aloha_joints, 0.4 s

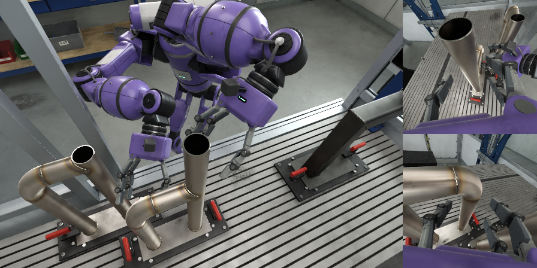R joints 120 26 -58 81 -140 84 64, 731 196 304, 83 18 -54, 21 -98 0, 85. L joints 164 17 104 85 93 99 -86, 635 336 462, 66 -31 -68, -42 -91 0, 85. Torso joints 445. Camera 869 397 878, -55 -19 -81, -37 93 3
[2.856, 0.302, 1.820, 1.490, 1.617, 1.722, -1.499, 0.66, 2.097, 0.457, -1.009, 1.418, -2.436, 1.469, 1.119, 0.66, 0.445]

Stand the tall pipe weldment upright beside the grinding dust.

[2.816, 0.286, 1.852, 1.442, 1.663, 1.683, -1.452, 0.66, 2.095, 0.397, -1.030, 1.238, -2.462, 1.349, 1.060, 0.66, 0.445]
